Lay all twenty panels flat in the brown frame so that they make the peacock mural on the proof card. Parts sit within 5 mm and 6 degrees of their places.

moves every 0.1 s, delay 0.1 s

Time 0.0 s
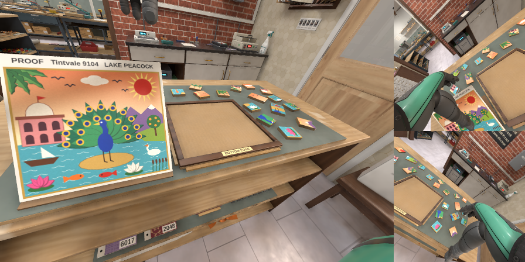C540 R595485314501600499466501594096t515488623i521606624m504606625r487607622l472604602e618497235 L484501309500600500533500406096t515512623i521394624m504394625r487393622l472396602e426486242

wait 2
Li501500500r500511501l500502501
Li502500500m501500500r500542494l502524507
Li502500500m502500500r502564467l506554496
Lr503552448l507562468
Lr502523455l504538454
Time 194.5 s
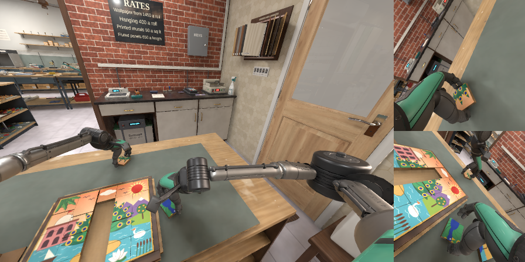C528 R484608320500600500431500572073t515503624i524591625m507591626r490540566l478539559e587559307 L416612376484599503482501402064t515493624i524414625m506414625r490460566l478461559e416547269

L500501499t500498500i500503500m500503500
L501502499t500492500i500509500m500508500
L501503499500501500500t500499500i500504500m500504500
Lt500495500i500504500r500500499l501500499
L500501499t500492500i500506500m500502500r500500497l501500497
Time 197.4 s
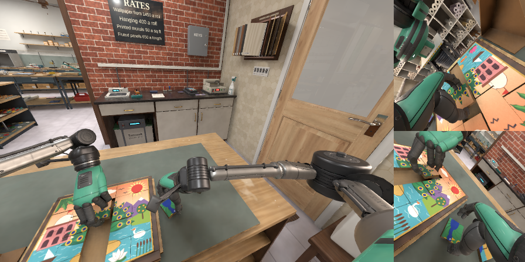C528 R484608319500600500431500572073t515503624i524591625m507591626r490540566l478539559e587559306 L432606311516598507464499593051t516486624i524419626m506420625r490457556l478458551e397550254

L502501500500501500500
L503503500500502500500
L502506500
L501508500
L500508500
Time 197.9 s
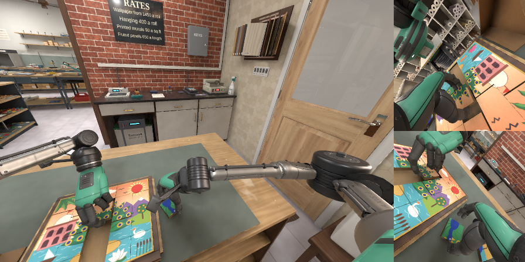C528 R484608319500600500431500572073t515503624i524591625m507591626r490540566l478539559e587559306 L433608311516598506466499594051t516486624i524419626m506420625r490457556l478458551e397551255

L500506500
L500503500
L500502500
hold
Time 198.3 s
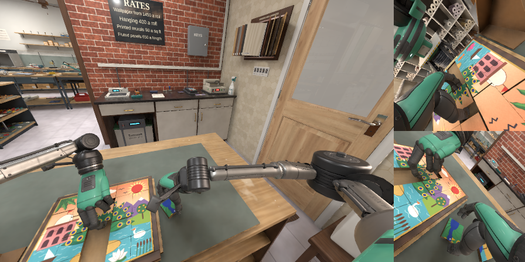C528 R484608320500600500431500572073t515503624i524591625m507591626r490540566l478539559e587559307 L433609311516598506466500594051t516486624i524419625m506420625r490457556l478458551e398551255

hold
Rt500501500 Lt500496500i500502500m500502500
Rt500505500i500498500m500498499 L499503499t499500500i500501500m500501500
Rt500502500 L499502499502500501500t500501500i500499500m500499500
Rt500502500 L499501499504500502500t500501500i500498500m500498500
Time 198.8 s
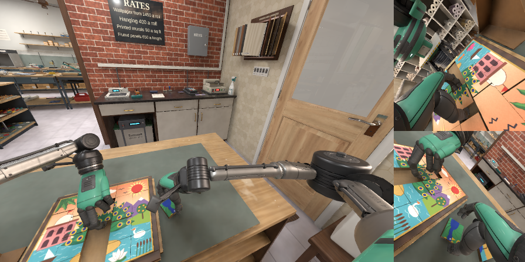C528 R484608320500600500431500572069t515505624i524590625m507589625r490540566l478539559e587559307 L433610311516598506466500594053t515488624i523420625m506420625r490457556l478458551e397551255

Rt500506500i500496500m500497500r500500499l501501499 L500499498508500503500t500502500i500496500m500497500
Rt500501500i500499500m500499500r500500501l500500501 L500497498512500504500t500502500i501496500m500497500e486491485
Rt500505500i500497500m500497500r500500499l500501500 L499497501511500504500t500506500i501492500m500495500r500501502l500501501
R500500500t500498500i500499500m500500501r500500501l500500501 L498499505507500502500t500505500i501492500r500503504l500502505
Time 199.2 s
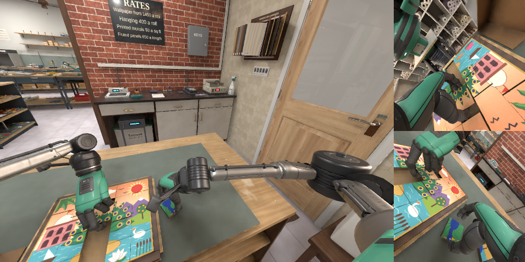C528 R484608319500600500431500572063t515509624i524587625m507587625r490540565l479539559e587559306 L433609311512598516466489593057t515489624i523418625m506417625r490457556l478458551e394550251

R501506500500500499500 L496500510503500501500t500503500i501493500r500502506l500501504
R501511500m500501500 L494501514i501495500r500501504l500501503
R501512500i500501500 L494502513l500500502
R500508501500499500500 L496502509i501502501r500500502
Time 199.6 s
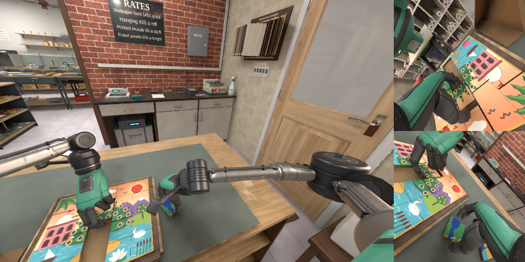C528 R484611319501600500431501572064t515507624i524586625m507587625r490540566l479539560e587560306 L431608315510597521467483593069t515494624i524406625m506413625r490460562l478460556e395549253

R500504500 L498502505i501505501r500500502l501500502
Li501508501r500500502
Li500510501r500500502l500500502
Li500510501r500500502l500500502
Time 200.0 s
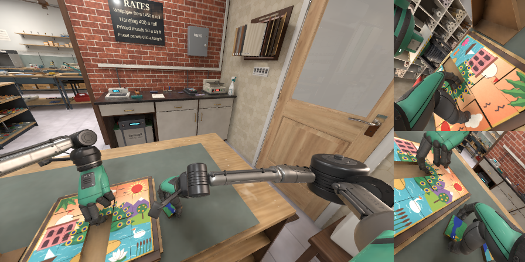C528 R484613319501600500430501572065t515507624i524587625m507587625r490540566l479539560e587560306 L431608317510597521467483593069t515494624i524406625m506413625r490460564l479460558e396549254

R500500501 Li500509501
L499502502i500509501
L498502503l501501500
L498502503i500506500
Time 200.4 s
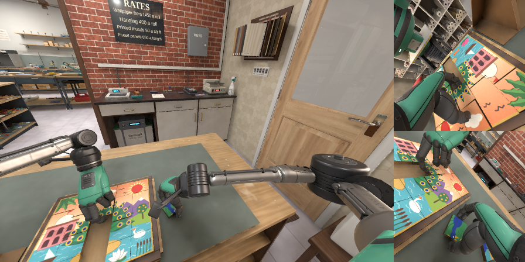C528 R484613320501600500430501572065t515507624i524587625m507587625r490540566l479539560e587560306 L431608317510597521467483593066t515494624i524412626m506413625r490460566l478460560e396549254

hold
L499502502
hold
Rt500502500i500497500m500497500
R499501501t500508500i500492500m500492500 L500500500
Rt500512500i500488500m500488500 L500498498
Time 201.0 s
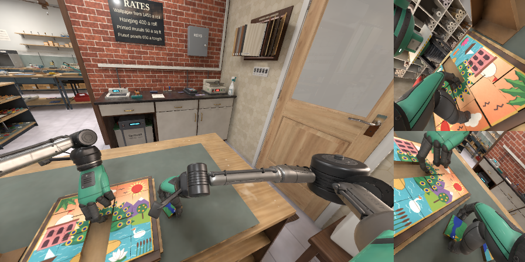C528 R484613320501600500430501572060t515509625i524584625m507584625r490540566l479539560e587560306 L430608317510597521467483593066t515494624i524413626m506412625r490460566l479461559e396549254

Rt500504500i500498500m500498500r500500499l500500499 L500493497501499500500i499505500
R500498500t500507499i499498499m500498499r500500497l501500497 L500486495501495500500
R500492499t500508499 L498480483499485501500
R499485499500498500500t500508499i500496499m499496499r500500497 L497477470497475501500i500500499e476490468
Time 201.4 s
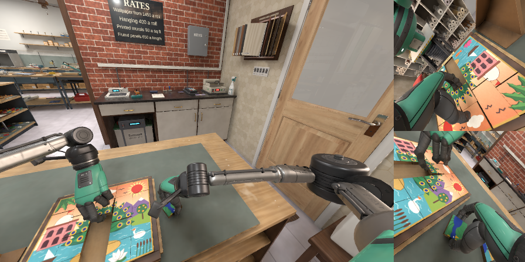C528 R484612319501600500430501572052t515514624i523581625m507581625r490540564l479539557e587560306 L430603313507597523458482589064t515494624i523417626m506413625r490460566l479461559e392547249

R492480495500488500500i500495500m499495499r500500497l501500497 L496477459496466500500i500497500e470489453
R484478492500475500500m500495500 L495477453496461500500i500496500e470491443
R477483489500463500500r500500497 L493478452495458499500e474494437
R473490487500455500500r500500497l500500498 L491478454495458498500i500498500e480494434
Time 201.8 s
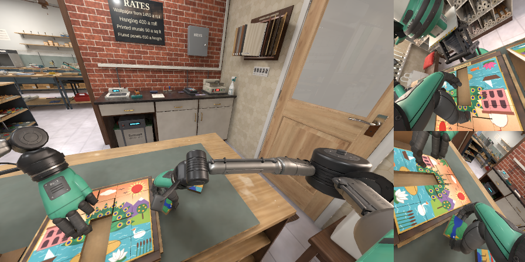C528 R478604317502600500411501545051t515514624i524580625m506580625r490540561l479539555e585556308 L427593295495598518418486555065t515494624i523414625m506413625r490460566l479461559e380543227

R471496486500452501500 L486479456495458497500
R470499486499451501500 L481479459496457497500
R470499487499451501500t501508499r500501498l500501499 L475479462496457496500
R470499486500451501500 L470479465496457496500
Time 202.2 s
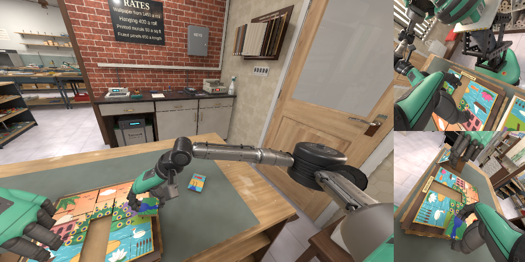C528 R466603311502600500403502476051t515513624i524580625m507580625r490540559l479539553e572557313 L419584277491599508400492497066t515493624i523413625m506413625r490460566l479461559e377542196

R471500485500451501500 L464479470497458496500
R471500485500451501500r499501499l500501499e439504503 L460480473498458496500
R471500486500451501500e433500498 L458481475498459495500
R471500486500451501500e429497491 L458484476499460495500
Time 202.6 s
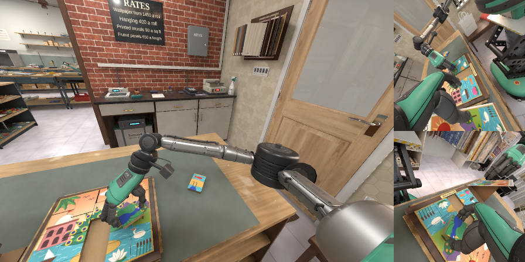C528 R455603306501600500435501424051t515514624i524580625m507580625r490541557l479541552e553559315 L405577266495600502416496445066t515494624i523413625m506413625r490460566l479461559e382543176

R471501486500451501500t500508500r500502499l500501500e426493484 L463494479500465497500e522507463
R471501486501452501500e425487476 L471503483500473498500e519507472
R473503486501456500500e429479469 L484511490500485499500
R477503489501461500500e437477464 L494514496
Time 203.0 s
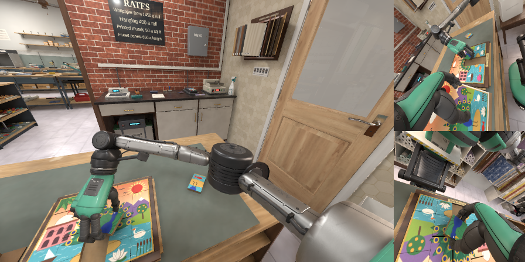C528 R442604299500600500509500400051t515513625i524580625m507580625r490543556l478542552e515554305 L391576258500600500450500413066t515493624i523413625m506413625r490460566l479461559e392545158

R484505494501473501500e456487469 L500509499500499500500
R491507497500485501500 L501503500
R497505499
R500502500501498500500
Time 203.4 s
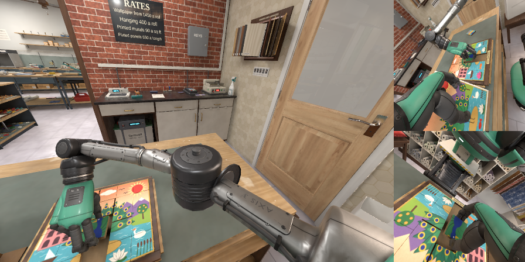C528 R437606297500600500535500406051t515513625i524580625m507580625r490543556l478542552e502551295 L391579258500600500451500413066t515493624i523413625m506413625r490460566l479461559e393545158

hold
hold
R501502499501500500500
R503505499501499500500
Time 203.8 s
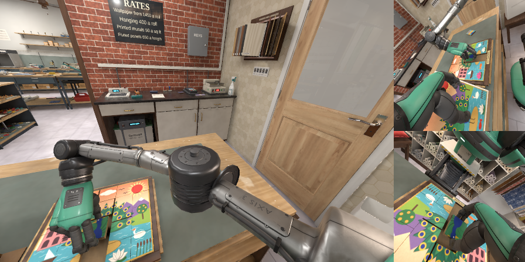C528 R437606298500600501536501407051t515513625i524580625m507580625r490543556l478542552e502551295 L391579258500600500451500413066t515493624i523413625m506413625r490460566l479461559e393545158

R503507500
R501508500500499500500
R500508500
R500507500
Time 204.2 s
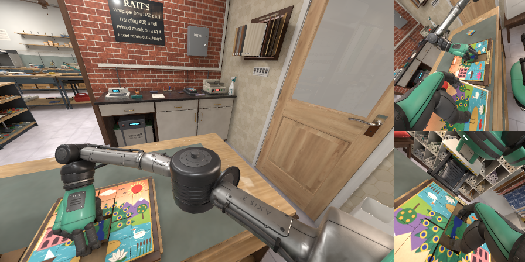C528 R437609297500600501537501407051t515513625i524580625m507580625r490543556l478542552e503552296 L391579258500600500451500413066t515493624i523413625m506413625r490460566l479461559e393545158

R500504500
R500502500
hold
hold
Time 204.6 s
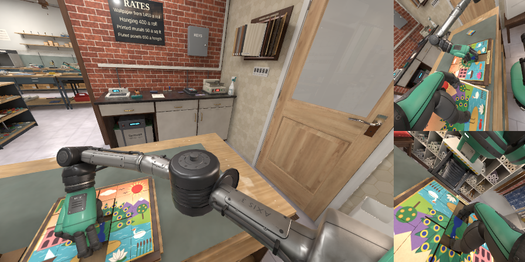C528 R437611297500600501537501407051t515513625i524580625m507580625r490543556l478542552e502554295 L391579258500600500451500413066t515493624i523413625m506413625r490460566l479461559e393545158

Rt500506499i500497500m500497499
R501499500501500500500t500502500i500499500m500499500
R501499500502500500500t500499500i500501500m500501500
R500498500503500501500t500499500m500502500
R500497499508500503500t500498500i500502500m500502500
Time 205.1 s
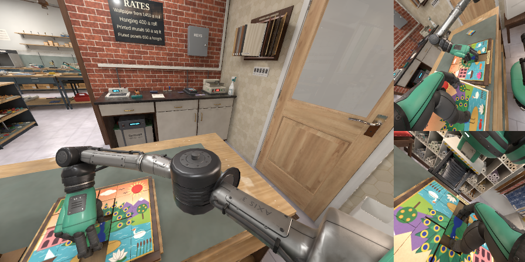C528 R438611297500600503537503407054t515512625i524581625m507581625r490543556l478542552e503553296 L391579258500600500451500413066t515493624i523413625m506413625r490460566l479461559e393545158

R501495498511500504500t500498500i500503500m500503500
R501495500510500504500t500495500i500506500m500505500r500499501l500499501
R499497505506500503500t500495500m500505500r500498504
R496499511l501497504e497494498
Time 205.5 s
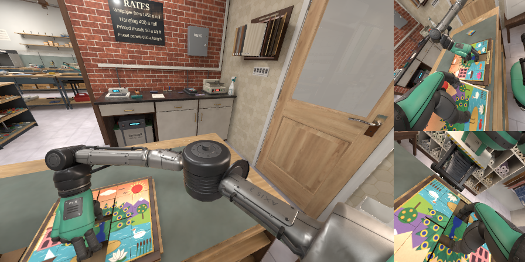C528 R437609299494598517537518409063t515508625i524586625m507586625r490542558l478541552e508551301 L391579258500600500451500413066t515493624i523413625m506413625r490460566l479461559e393545158

R494500514r500498504l501497504
R495500512r500499505l501499505
R497500508l500500504
R499499504501500500500r500501503
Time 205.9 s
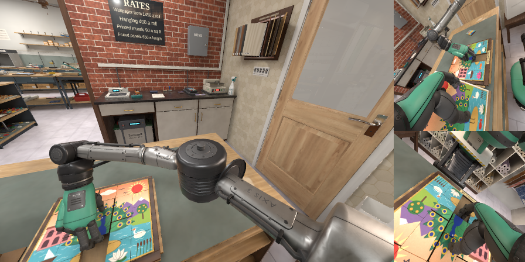C528 R435609303494598517537518409067t515506624i524588625m507588625r490540564l479539558e505549298 L391579258500600500451500413066t515493624i523413625m506413625r490460566l479461559e393545158

Rr500500502
Rr500500502l501500501
hold
Rt500497500i500502500m499502500
R501499499t500491500i500508500m499509500
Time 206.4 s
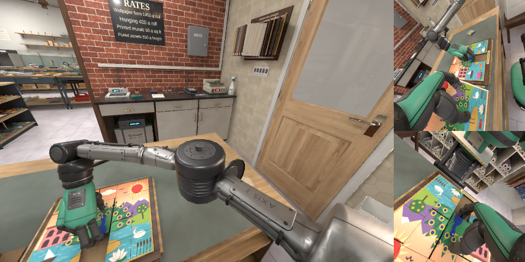C528 R435609304494598518537519409068t515506624i524589625m507589625r490540566l479539559e505549298 L391579258500600500451500413066t515493624i523413625m506413625r490460566l479461559e393545158

R502496497t500486500i499516500m499516500
R503491499500501500500t500486499m500515500
R507488503499502500500i500507500m500508500
R522488513498506500500i500501500
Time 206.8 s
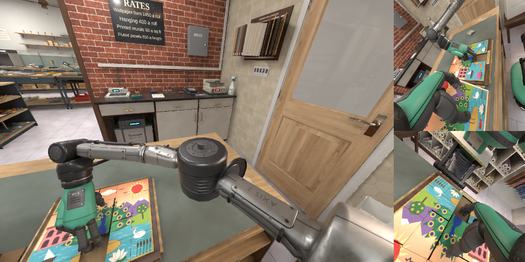C528 R436607303494598518536519409096t515491624i523604625m506605626r490540566l479539559e507548300 L391579258500600500451500413066t515493624i523413625m506413625r490460566l479461559e393545158

R538491523497511499500
R550494532496514499500e553498531
R556497535495516499500e558499527
R558498536495517499500e559501521
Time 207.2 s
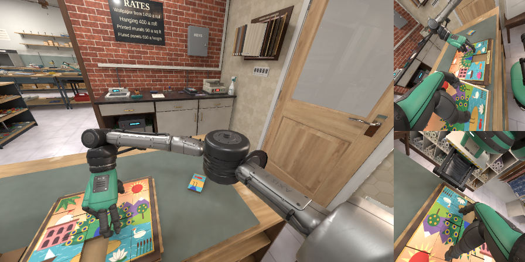C528 R453603313497599515520515403096t515489623i523602626m506605626r490540566l479539559e528547312 L391579258500600500451500413066t515493624i523413625m506413625r490460566l479461559e393545158

R557499536495516499500e557502514
R557500536496516499500e554503509
R558500536496516500500e551503505
R558501536495516500500e549502500
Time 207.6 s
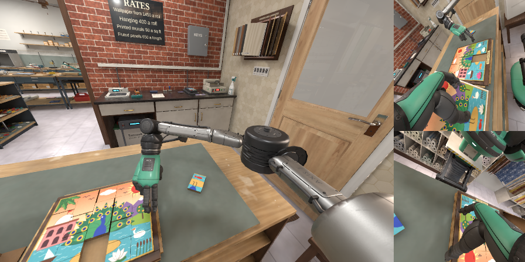C528 R475603326500600509499509400096t515489623i523602626m506605626r490540566l479539559e547548316 L391579258500600500451500413066t515493624i523413625m506413625r490460566l479461559e393545158

R557502535495516500500e543502497
R553504532496515500500e537503495
R545506528497513501500e529503495
R529511518498508500500 L500500500
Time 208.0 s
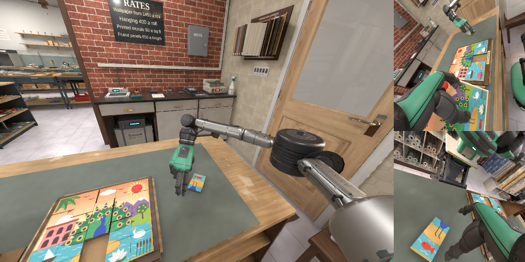C528 R501604342500600502474502404096t515489623i523602626m506605626r490540566l479539559e568550314 L391579258500600500451500413066t515493624i523413625m506413625r490460566l479461559e393546158

R514512508499504500500
R504507502
hold
R499500500
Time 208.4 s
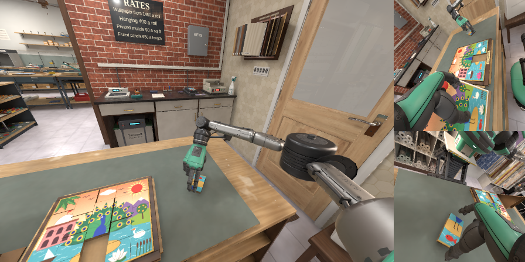C528 R507608345500600500468500405096t515489623i523602626m506605626r490540566l479539559e570551314 L391579258500600500451500413066t515493624i523413625m506413625r490460566l479461559e393545158

hold
R500501500t500504501i500499500m500498500
R501506500500500499500t500505502i500501500m500499500
R501511499t500509502i500499500m500497500r500500498l500501499
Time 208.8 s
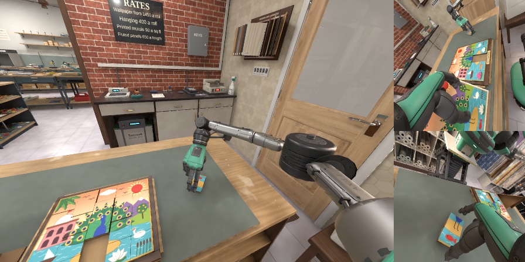C528 R507608345500600500468500405096t515491624i523600626m506604626r490540566l479539559e570551314 L391579258500600500451500413066t515493624i523413625m506413625r490460566l479461559e393545158

R501511499500499499500t500501500i501502499m500497500r499500500l500501500
R500508500t500503500i501502499m500499500r500500499
R500504500t500506501i500502499m500498500r500500497l500500498
hold
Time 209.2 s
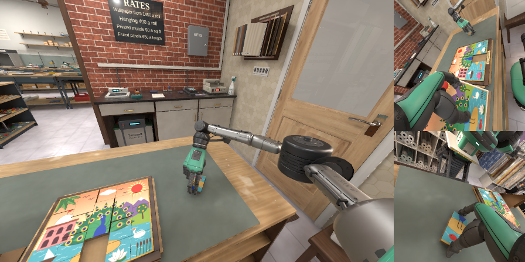C528 R507613345501600500469500405089t515495625i523597627m506602626r490540565l479540559e569553314 L391579258500600500451500413066t515493624i523413625m506413625r490460566l479461559e393545158

Rr500500497
Rt500503501r500500497l501501498
Ri501502499m500499500l501501498
R500499500500500501500i501501500r500500497l501501498
